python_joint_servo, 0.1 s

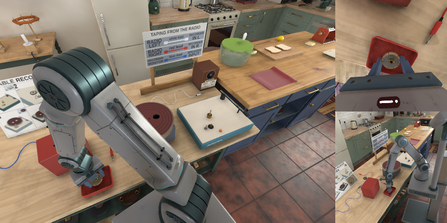R joints -28 32 11 128 -16 21 37, 369 238 37, 0 0 -100, 26 -96 0, 51. Torso joints 563. Base. Camera -10 107 734, 57 -37 -73, -55 -84 0
arm.servo_j([-0.493, 0.567, 0.186, 2.230, -0.271, 0.365, 0.639])
arm.gripper.move(0.051)
torso.move(0.563)
base.move(0.000, 0.000, 0.000)

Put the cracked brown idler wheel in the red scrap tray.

arm.servo_j([-0.512, 0.602, 0.165, 2.229, -0.283, 0.328, 0.650])
arm.gripper.move(0.041)
